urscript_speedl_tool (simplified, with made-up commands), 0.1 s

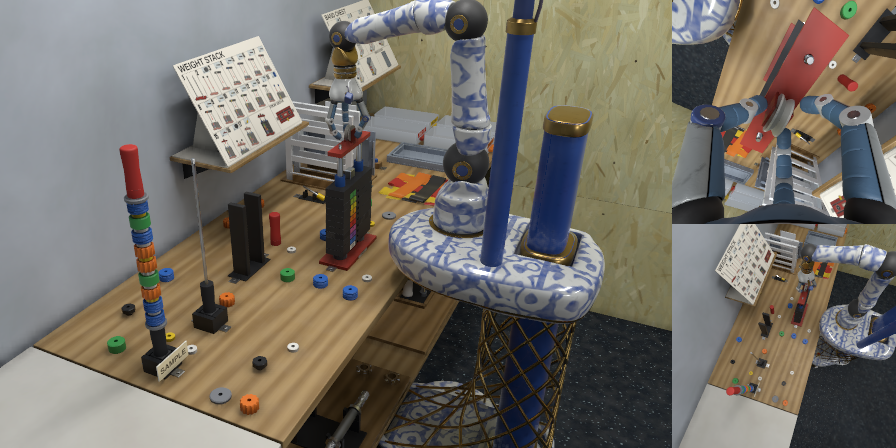R 31 588 1657, 5 100 -4, -90 6 44, 41, tips 0 -29 146, 24 15 146, -24 14 146. Base. Camera 955, 0 46 89, 100 0 0

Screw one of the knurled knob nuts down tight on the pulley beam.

speedl(in_tool([0.006, -0.005, -0.053, 0.00, 0.00, 0.00]), a=5)
rq_move(159)
set_thumb([0.000, -0.041, 0.000])
set_index([0.038, 0.020, -0.001])
set_middle([-0.033, 0.020, 0.000])
set_base([0.000, 0.000, 0.00])
